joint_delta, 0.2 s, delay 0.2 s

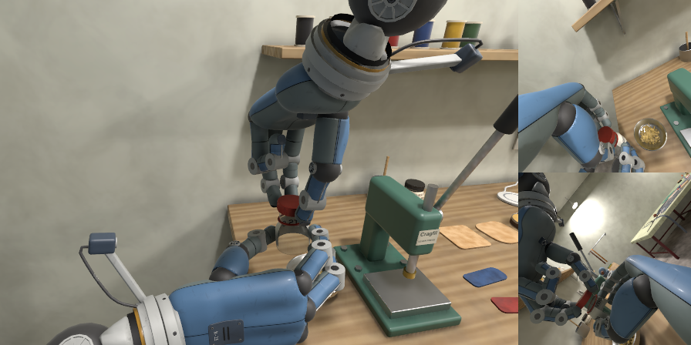R joints 20 11 112 115 -70 101 -26, 603 -51 180, 98 18 -7, 19 -98 7, 48, tips 25 35 198, 43 108 200, 10 110 199, -19 69 90. L joints 131 -13 50 85 117 84 -47, 616 -41 246, -6 4 -100, -51 -86 0, 36, tips 26 -42 198, 42 -104 199, 11 -104 199, -19 -69 90. Torso joints 314. Camera 226 -229 480, 77 50 -40, 55 -83 2

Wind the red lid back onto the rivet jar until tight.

R493485509493509498562485t503533492i498484496m500485495r500500500 L495496498499498497504485t503469491i498516496m499514495r500500500
